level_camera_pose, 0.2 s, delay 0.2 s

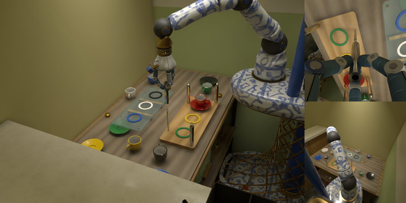R 19 566 1015, 0 100 0, -30 0 95, 11, tips 0 -13 145, 11 6 145, -13 7 145. Base. Camera 839, -4 53 85, 100 7 0
R505641504500600500470500595011t500500500i500500500m500500500 B500500500

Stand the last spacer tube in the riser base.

R504647504502600500469500595000t500516491i478492486m522487486
